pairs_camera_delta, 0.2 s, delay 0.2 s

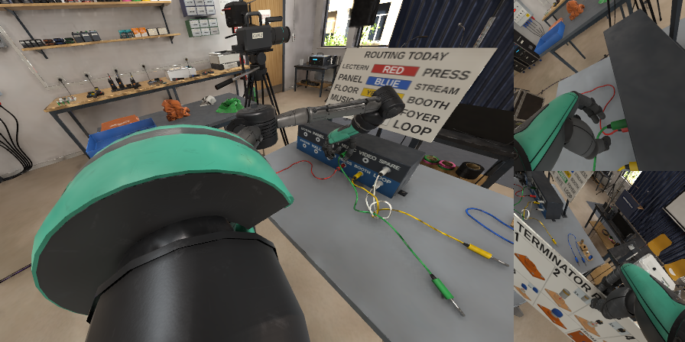R 631 167 -121, 3 79 62, 41 -57 71, 0, tips 16 40 125, 22 53 126, 5 51 123, -12 48 121, -27 49 108. L 292 -53 612, 20 78 59, 78 24 -58, 30, tips 15 -24 124, 23 -69 125, 6 -69 125, -10 -40 65, -22 -39 59. Base. Head 69 37. Camera 480, -9 -77 -63

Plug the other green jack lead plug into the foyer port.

R: position x=+0 y=-1 z=-1 rotation rx=+0.0 ry=+0.0 rz=+0.0 thumb thumb_x=+0 thumb_y=+33 thumb_z=-17 index index_x=-3 index_y=-23 index_z=-12 middle middle_x=+0 middle_y=-8 middle_z=-5 ring ring_x=+1 ring_y=-4 ring_z=-2 | L: position x=-7 y=-7 z=-13 rotation rx=-2.2 ry=+3.0 rz=-1.8 grip=+1 thumb thumb_x=+0 thumb_y=+0 thumb_z=+0 index index_x=+1 index_y=-1 index_z=+1 middle middle_x=+0 middle_y=+0 middle_z=+0 ring ring_x=+0 ring_y=+0 ring_z=+1 little little_x=+0 little_y=+0 little_z=+0 | base forward=+0 left=+0 turn_left=+0.0 | head pan=-0.1 tilt=+0.0
